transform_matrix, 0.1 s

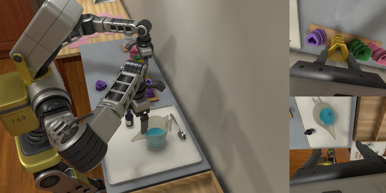R 295 -276 1122, 0 0 -100, 0 -100 0, 110. L 535 132 997, 0 0 -100, 18 98 -1, 53. Base. Camera 45 -815 1806, 33 63 -70, 89 -46 1
right matrix: 1.000 0.000 0.001 0.295 0.000 -1.000 0.000 -0.276 0.001 0.000 -1.000 1.122; gripper: 0.110
left matrix: -0.984 0.179 -0.004 0.535 0.179 0.984 -0.005 0.132 0.003 -0.006 -1.000 0.997; gripper: 0.053
base: 0.000 0.000 0.000

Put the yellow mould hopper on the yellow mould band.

right matrix: 1.000 0.000 0.000 0.295 0.000 -1.000 0.001 -0.276 0.000 -0.001 -1.000 1.122
left matrix: -0.980 0.199 0.001 0.537 0.199 0.980 -0.001 0.132 -0.001 0.000 -1.000 0.985; gripper: 0.043
